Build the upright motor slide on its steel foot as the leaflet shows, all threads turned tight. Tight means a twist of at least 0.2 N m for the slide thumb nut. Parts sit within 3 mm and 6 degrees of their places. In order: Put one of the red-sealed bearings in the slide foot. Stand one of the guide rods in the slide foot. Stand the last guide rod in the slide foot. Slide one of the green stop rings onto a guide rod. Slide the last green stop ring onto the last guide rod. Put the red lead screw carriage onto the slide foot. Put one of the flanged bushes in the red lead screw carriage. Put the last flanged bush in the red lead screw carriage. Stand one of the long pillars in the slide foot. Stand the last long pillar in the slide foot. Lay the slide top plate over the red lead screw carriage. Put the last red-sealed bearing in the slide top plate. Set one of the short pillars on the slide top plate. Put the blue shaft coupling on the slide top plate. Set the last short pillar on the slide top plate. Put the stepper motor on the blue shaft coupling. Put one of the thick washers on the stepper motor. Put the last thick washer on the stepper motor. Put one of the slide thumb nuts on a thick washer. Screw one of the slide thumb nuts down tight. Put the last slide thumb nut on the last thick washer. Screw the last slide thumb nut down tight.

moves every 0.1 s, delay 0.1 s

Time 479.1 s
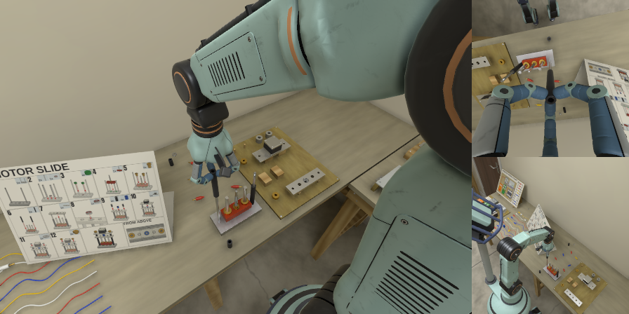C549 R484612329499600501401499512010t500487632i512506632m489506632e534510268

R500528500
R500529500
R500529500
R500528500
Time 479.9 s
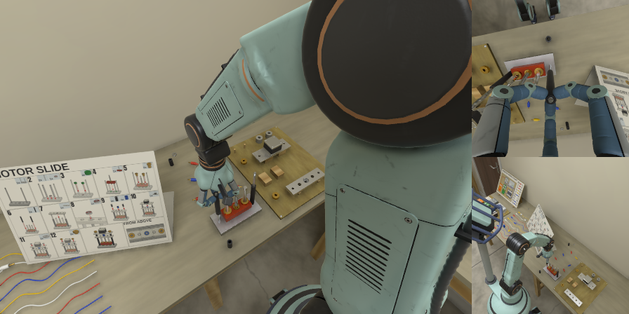C549 R484637329498600500401498511010t500487632i512506632m489506632e525514280

R500528500i490493492m510496493
R500523500
R500518500
R500510499
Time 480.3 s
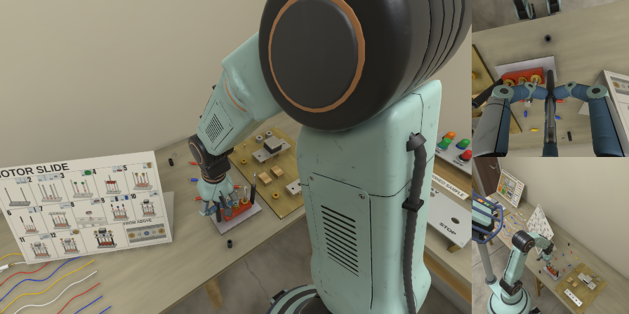C549 R484649329499600500401499512010t500487632i512506632m489506632e519518287

hold
hold
Rt500505497i492495494m507497495
R500500500t500502499i497498498m503499498
Rt500499500i501500500m499500500
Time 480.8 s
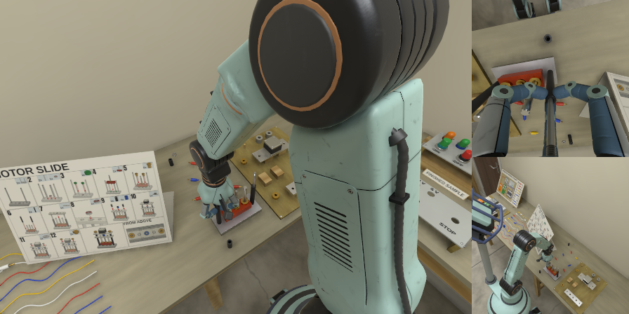C549 R484651329498600500401498512010t500487632i512506632m489506632e518519289

Rt500497500i503502500m497502500
Rt500495500i504502500m496502500
hold
Rt500498500m498502500
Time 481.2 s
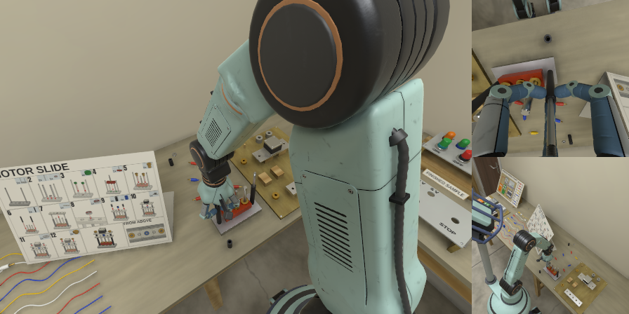C549 R484651329498600500401498512016t500484632i515507632m486507632e518519289

Ri500501500m498501500
R500499500i500501500
R500495500t500499501
R500490500
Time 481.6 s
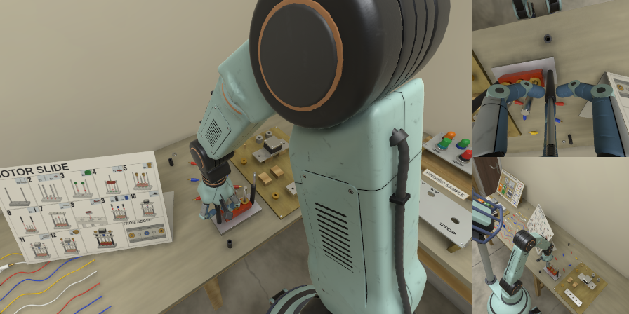C549 R484651329498600500401498512021t500482632i516509633m484509632e518519289

R500488500
R500488500
R500493500
hold
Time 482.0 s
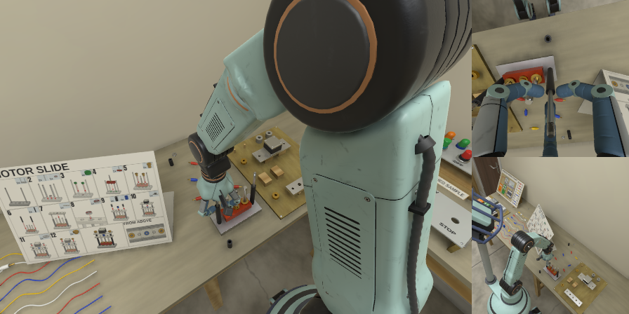C549 R484646329498600501401498512022t500481633i517509633m483509632e520517286

R500500500
hold
R500498500t500494500i505503500m495503501
R502487500t500486502i515509506m485509506
R506475499500501500500t500483509i521513514m479512514
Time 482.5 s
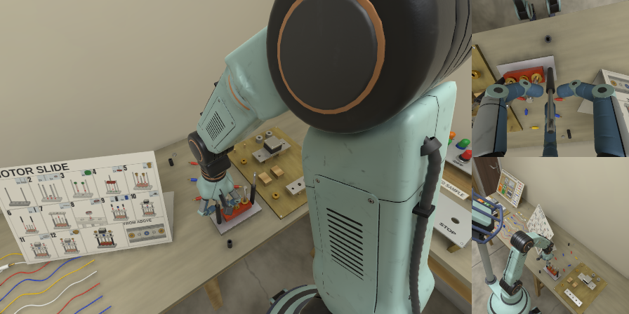C549 R485645329498600500401498512028t500477633i519510633m481510633e521516285

R519470495500505500500t500483513
R533472492500509500500t500489510
R544484490500512499500
R549497491499513499500
